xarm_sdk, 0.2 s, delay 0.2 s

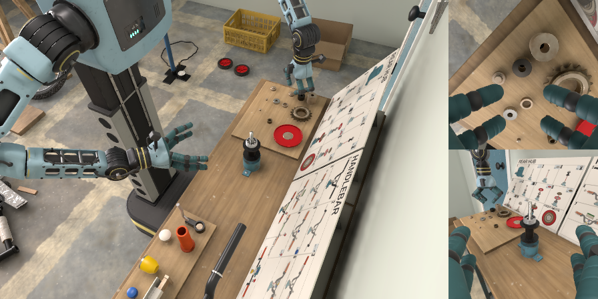R 319 -132 174, 63 76 -18, 77 -64 -1, 112, tips 19 -66 131, 19 66 131, -19 66 131, -19 -66 131. L 466 313 71, -1 -1 -100, 73 -68 0, 36, tips 19 26 110, 19 -26 110, -19 -26 110, -19 26 110. Base. Camera 706 -572 905, -33 51 -80, 88 48 -7
right.set_servo_cartesian([319.3, -132.1, 173.7, -177.5, -79.9, 47.8])
right.set_gripper_position(850)
right.move_thumb(18.6, -66.0, 131.1)
right.move_index(18.6, 65.9, 131.1)
right.move_middle(-18.6, 65.9, 131.1)
right.move_ring(-18.6, -65.9, 131.1)
left.set_servo_cartesian([466.4, 313.0, 71.0, 179.9, 1.0, 47.2])
left.set_gripper_position(271)
left.move_thumb(18.6, 25.9, 110.4)
left.move_index(18.6, -25.8, 110.4)
left.move_middle(-18.6, -25.7, 110.1)
left.move_ring(-18.6, 25.7, 109.9)
base.move(0.0, 0.0, 0.0)

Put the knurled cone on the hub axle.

right.set_servo_cartesian([319.5, -132.6, 173.6, -177.2, -80.0, 47.4])
right.move_thumb(18.6, -65.8, 131.2)
right.move_index(18.6, 65.7, 131.2)
right.move_middle(-18.6, 65.7, 131.2)
right.move_ring(-18.6, -65.7, 131.2)
left.set_servo_cartesian([467.1, 318.1, 58.9, 180.0, 0.4, 46.4])
left.set_gripper_position(272)
left.move_thumb(18.6, 26.7, 111.3)
left.move_index(18.6, -25.5, 110.2)
left.move_middle(-18.6, -25.9, 110.2)
left.move_ring(-18.6, 25.2, 109.3)
base.move(0.0, -0.1, 0.0)
